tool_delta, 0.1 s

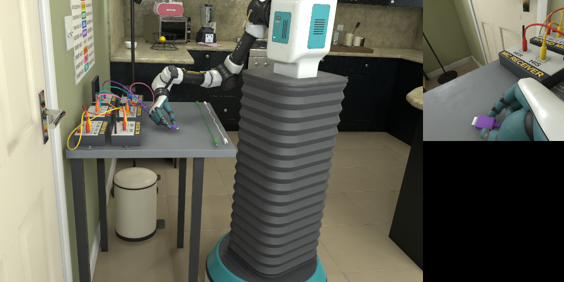R -133 462 1425, 58 68 -45, -61 0 -79, 7, tips 16 30 125, 16 60 126, 7 44 64, -10 42 56, -22 41 51. Base. Camera 1338, 2 34 94, 100 -6 0

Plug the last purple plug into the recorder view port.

R501500499500500500493t500518495i502481493m500501499r500500500l500500500 B500500500
